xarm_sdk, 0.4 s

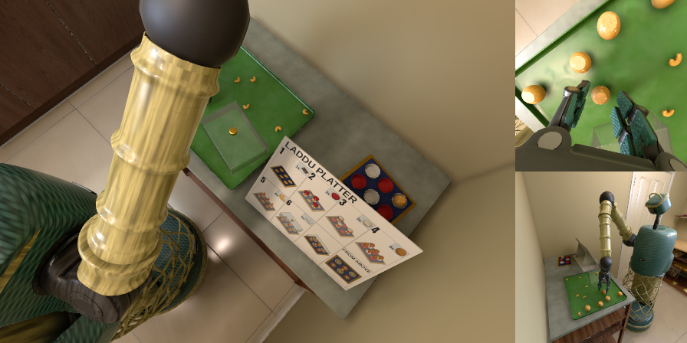R 641 -79 63, 1 1 -100, 35 -94 0, 48. Base. Camera 225 -447 930, 27 8 -96, 42 -91 4
arm.set_servo_cartesian([641.4, -79.4, 63.2, -179.8, -0.4, 20.4])
arm.set_gripper_position(363)
base.move(0.0, 0.0, 0.0)

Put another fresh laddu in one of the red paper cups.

arm.set_servo_cartesian([640.7, -81.4, 63.0, -179.8, -0.4, 20.4])
